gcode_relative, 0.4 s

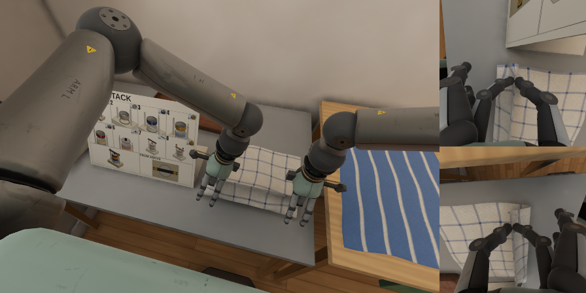R 447 -153 70, 0 1 -100, -100 0 0, 0, tips 0 -10 145, 23 78 145, 0 7 147, -23 82 143. L 448 123 68, -1 27 -96, 100 1 -1, 0, tips 0 12 145, 23 -77 145, 0 -5 148, -23 -83 143. Base. Camera 128 17 688, 59 14 -80, 24 -97 0

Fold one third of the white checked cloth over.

T1 G91 G1 X51.6 Y-3.3 Z-39.1 A-0.2 B0.1 C0.0 S0.0
T1 M100 (thumb) 0.0 -1.2 0.4
T1 M100 (middle) 0.0 1.3 0.8
T1 M100 (ring) 0.0 -3.6 1.9
T2 G91 G1 X48.9 Y-1.4 Z-39.5 A6.4 B-0.1 C-0.1 S0.0
T2 M100 (thumb) 0.0 1.6 0.5
T2 M100 (index) 0.0 -1.5 -0.5
T2 M100 (middle) 0.0 -1.4 0.9
